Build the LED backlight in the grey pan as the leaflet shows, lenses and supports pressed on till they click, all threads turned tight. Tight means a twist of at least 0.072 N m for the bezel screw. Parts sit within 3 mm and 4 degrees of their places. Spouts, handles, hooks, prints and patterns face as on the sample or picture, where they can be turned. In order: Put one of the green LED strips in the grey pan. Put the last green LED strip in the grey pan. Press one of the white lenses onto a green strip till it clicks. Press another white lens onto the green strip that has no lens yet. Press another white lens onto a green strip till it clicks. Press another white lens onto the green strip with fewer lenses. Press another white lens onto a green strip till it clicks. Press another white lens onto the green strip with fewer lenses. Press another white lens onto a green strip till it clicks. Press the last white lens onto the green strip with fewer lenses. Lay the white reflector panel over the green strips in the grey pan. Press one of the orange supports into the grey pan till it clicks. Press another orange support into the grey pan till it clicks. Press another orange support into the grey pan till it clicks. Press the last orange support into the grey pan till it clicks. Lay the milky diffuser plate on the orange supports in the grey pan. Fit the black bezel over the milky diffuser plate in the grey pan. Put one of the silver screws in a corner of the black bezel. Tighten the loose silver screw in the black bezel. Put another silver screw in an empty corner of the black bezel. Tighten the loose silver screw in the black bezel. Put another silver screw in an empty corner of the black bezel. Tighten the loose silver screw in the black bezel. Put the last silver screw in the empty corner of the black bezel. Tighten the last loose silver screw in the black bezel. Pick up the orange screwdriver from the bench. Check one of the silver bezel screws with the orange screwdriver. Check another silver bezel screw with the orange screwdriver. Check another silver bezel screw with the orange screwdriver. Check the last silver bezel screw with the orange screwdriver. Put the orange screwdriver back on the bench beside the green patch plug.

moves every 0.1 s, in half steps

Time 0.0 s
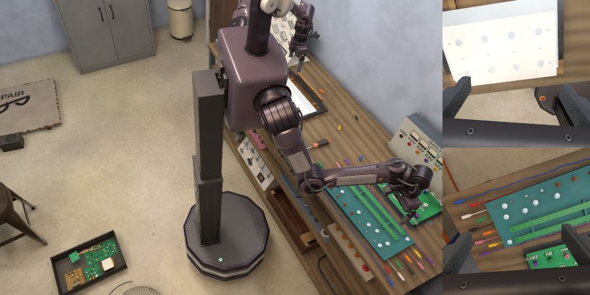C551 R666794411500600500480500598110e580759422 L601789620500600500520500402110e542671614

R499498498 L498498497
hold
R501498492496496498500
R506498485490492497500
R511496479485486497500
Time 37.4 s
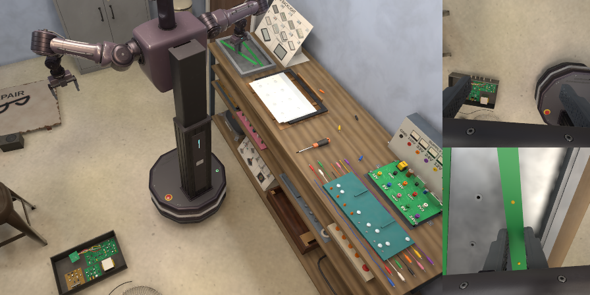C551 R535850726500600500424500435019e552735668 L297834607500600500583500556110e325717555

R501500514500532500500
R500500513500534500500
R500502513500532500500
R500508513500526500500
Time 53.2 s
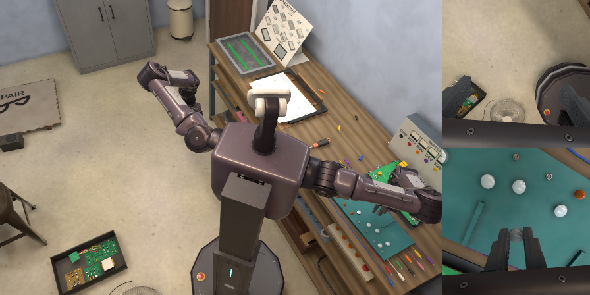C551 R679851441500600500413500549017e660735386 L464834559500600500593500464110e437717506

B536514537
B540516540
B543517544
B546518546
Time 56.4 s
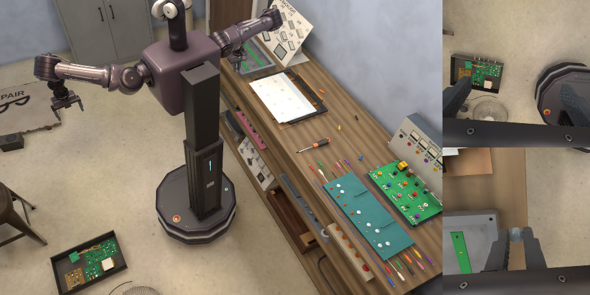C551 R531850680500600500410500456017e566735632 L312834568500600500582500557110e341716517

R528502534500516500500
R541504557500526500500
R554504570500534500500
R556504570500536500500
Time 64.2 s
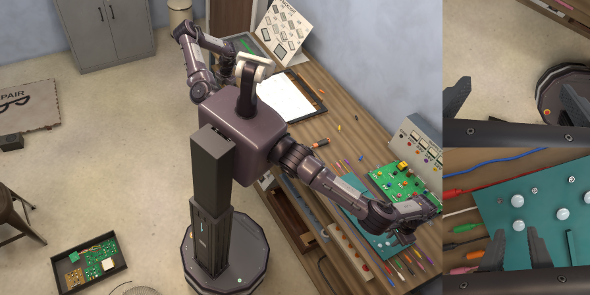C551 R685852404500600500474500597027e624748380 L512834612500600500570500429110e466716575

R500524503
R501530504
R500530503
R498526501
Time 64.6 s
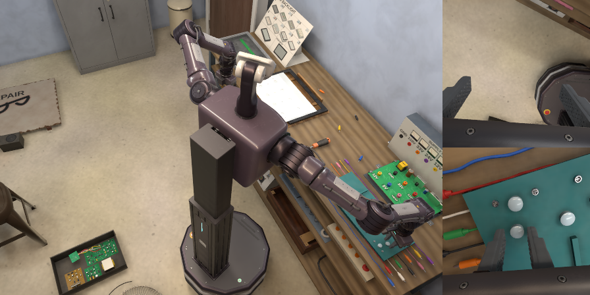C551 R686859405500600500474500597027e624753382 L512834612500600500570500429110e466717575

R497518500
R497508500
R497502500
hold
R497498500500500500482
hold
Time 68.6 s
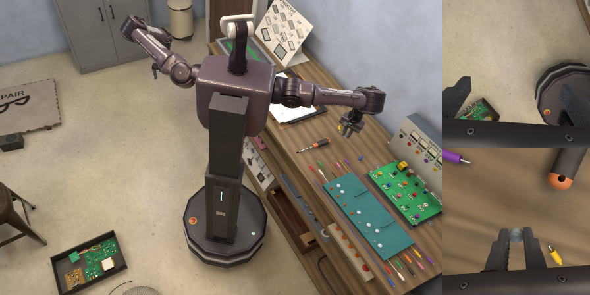C551 R668851557500600500424500565017e647735495 L423834638500600500598500481110e410717582

B544527582
B544528582
B543527580
B542526578
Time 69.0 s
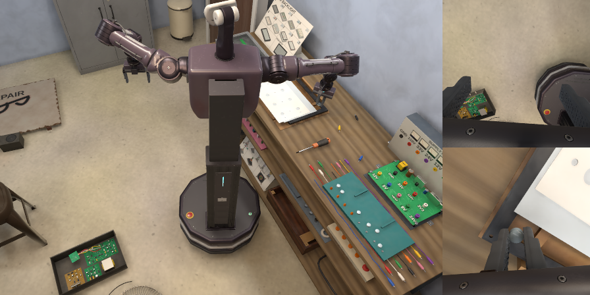C551 R642851615500600500410500544017e637735550 L385834632500600500600500506110e385717574

B540525575
B539524572
B537523568
B535521564
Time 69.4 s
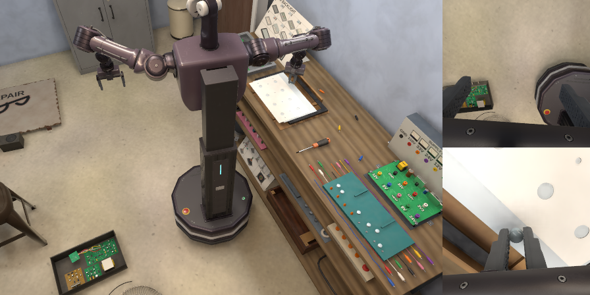C551 R608851658500600500403500524017e617735595 L353834619500600500596500527110e366716562

B532519558
B528517552
B524514545
B521512539
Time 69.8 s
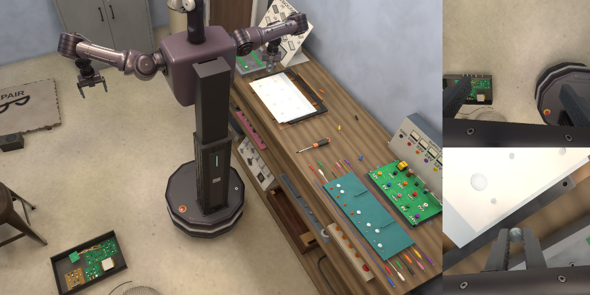C551 R578850684500600500400500508017e596735624 L333834606500600500591500542110e353716551

B518510531
B513507523
B509504516
B504502508
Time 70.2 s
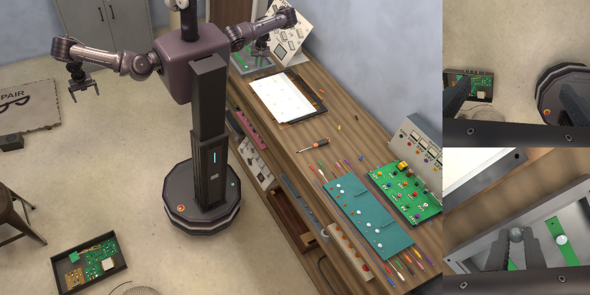C551 R565851693500600500400500502017e584735637 L325834600500600500588500548110e348717546

hold
hold
hold
hold
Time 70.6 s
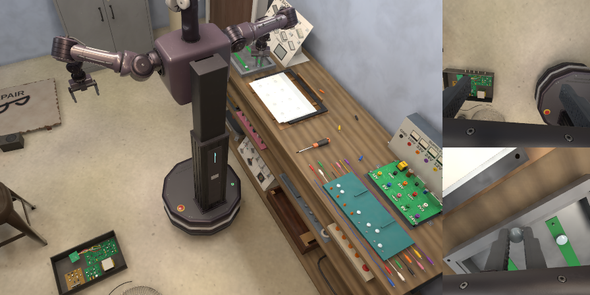C551 R566851693500600500400500502017e584735637 L326834600500600500588500548110e348716545

hold
hold
hold
hold
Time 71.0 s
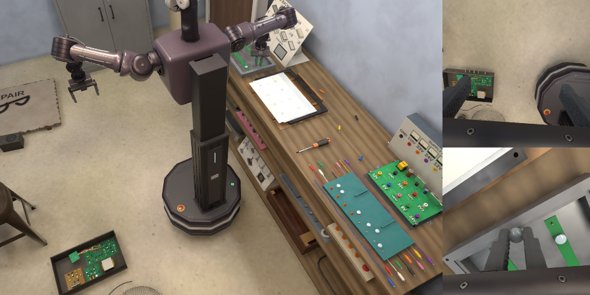C551 R565851693500600500400500502017e584735637 L325834600500600500588500548110e348716546

R507500520500502500500
R516502543500504500500
R524504570500508500500
R529506584502510499500
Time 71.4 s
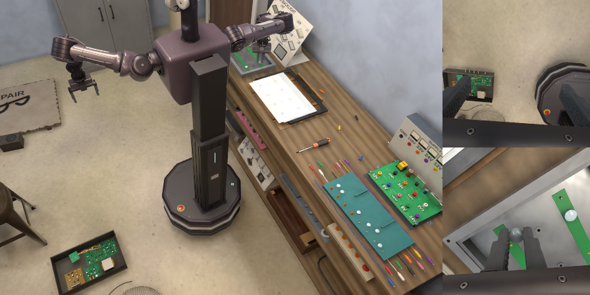C551 R569851705500600500400500506017e582744640 L325834600500600500588500548110e348717546

R523512566502508499500
R514516537
R507508515
R501500502500500500500
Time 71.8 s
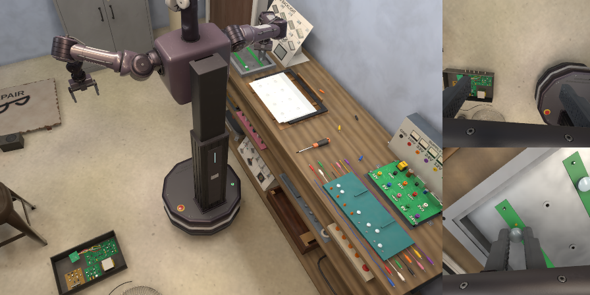C551 R572854713500600500400500509017e577755645 L325834600500600500588500548110e348716545

hold
hold
R500518497
R500534497
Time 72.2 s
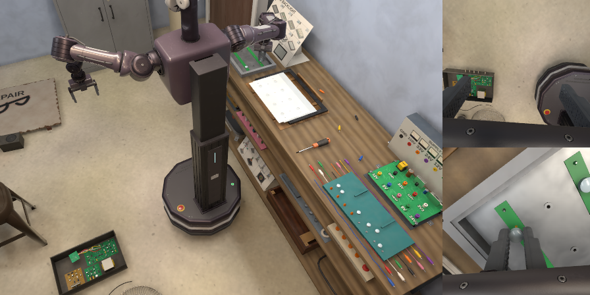C551 R572857713500600500400500509017e576756646 L325834600500600500588500548110e348716545

R500530497
R499520498
R500514497
R500510497
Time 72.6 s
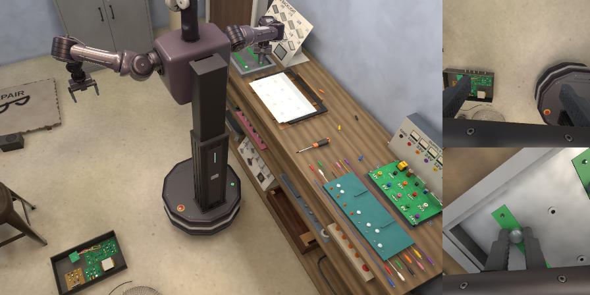C551 R572861713500600500400500509017e574759646 L325834600500600500588500548110e348716545

R500510497
R500514497
R500514497
hold
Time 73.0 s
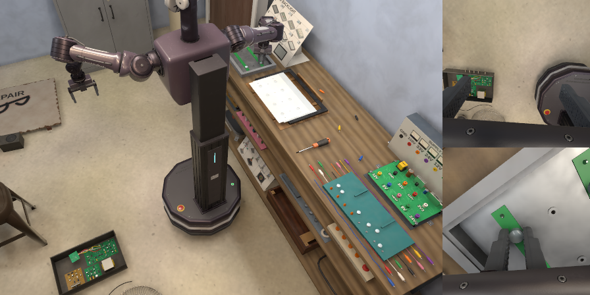C551 R572862713500600500400500509017e573760647 L325834599500600500588500548110e348716546

hold
R500506497
R500500497500500500510
R500498497
hold
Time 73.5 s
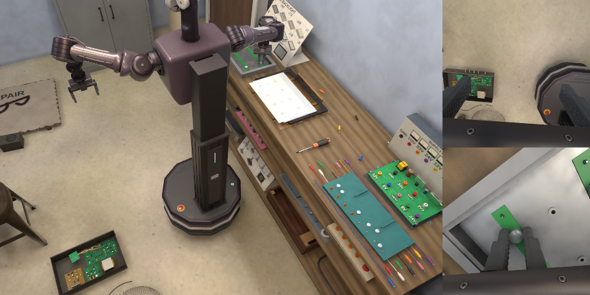C551 R572862713500600500400500509017e574759646 L325834600500600500588500548110e348717546

hold
hold
hold
R499494498
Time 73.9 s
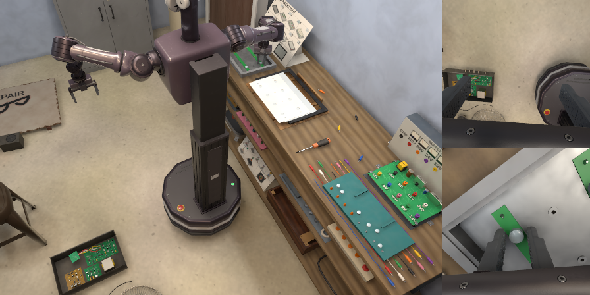C551 R572862713500600500400500509027e574759646 L325834600500600500588500548110e348716545

R499478498
R500460497
R501452494
R499454496
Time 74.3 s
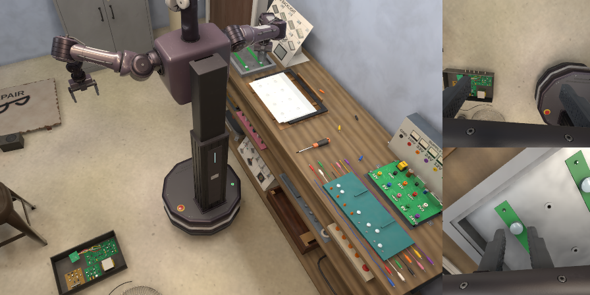C551 R572855713500600500400500509027e576755645 L325834600500600500588500548110e348716545

R500472497
hold
hold
R499498498
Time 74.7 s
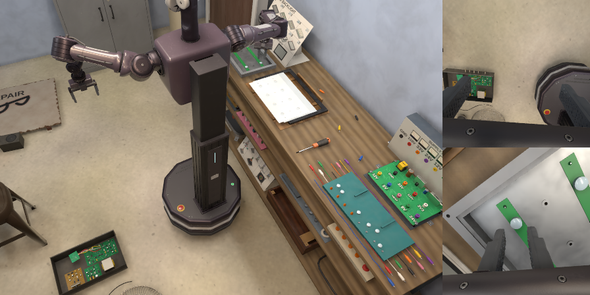C551 R572852713500600500400500509027e577754645 L325834600500600500588500548110e348716545

hold
B499499498
B497498493
B494496486
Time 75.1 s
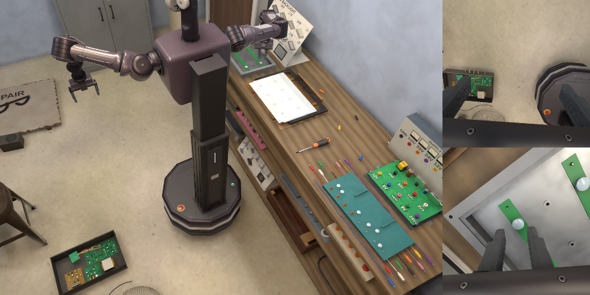C551 R574851712500600500400500510027e578754644 L326834601500600500588500547110e349716546

B491494478
B488492470
B485491463
B483489457
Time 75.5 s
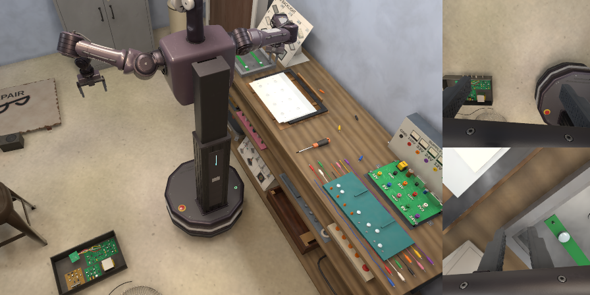C551 R592851700500600500402500518027e591753631 L336834611500600500592500539110e353716554

B480487450
B478486444
B475485439
B473484435
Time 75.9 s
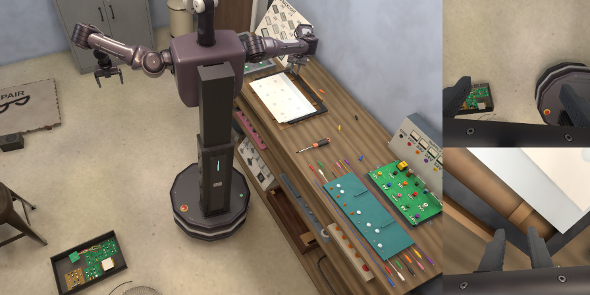C551 R624851673500600500406500535027e611753606 L356834628500600500597500523110e364716569

B471482430
B470482426
B469481423
B467481420
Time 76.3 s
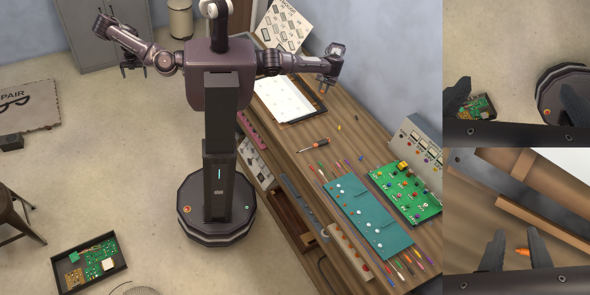C551 R659851628500600500416500555027e632753566 L389834645500600500600500501110e383716586

R498498497 B466480419
B466480419
B467480418
B467481418
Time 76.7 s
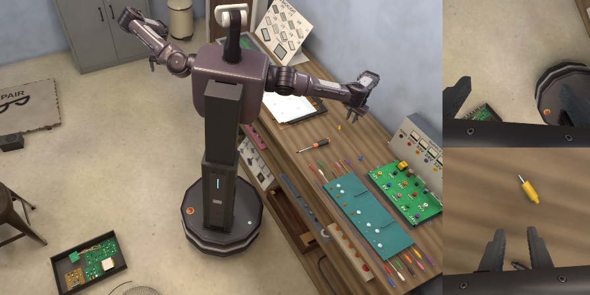C551 R686852571500600500433500574027e643753517 L428834655500600500597500476110e407716599

B467481419
B468481422
B469481424
B470482428
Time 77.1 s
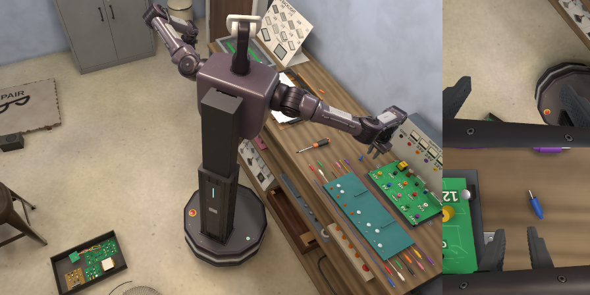C551 R697852511500600500453500588027e642753469 L466834655500600500588500453110e433716606

B472483431
B474484436
B476486441
B478487447
